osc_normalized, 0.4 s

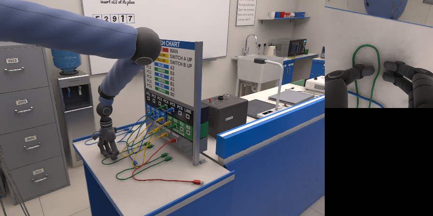R 601 1 802, 0 -1 -100, -7 100 -1, 18, tips 0 -21 158, 15 20 160, -15 19 160. Base. Camera 182 -1051 1464, 55 76 -34, 80 -59 -2

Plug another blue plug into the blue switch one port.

[0.000, 0.000, 0.000, 0.000, 0.000, 0.000, 0.93, 0.000, 0.042, -0.001, 0.000, -0.057, -0.003, 0.000, -0.056, -0.003, 0.000, 0.000, 0.000]
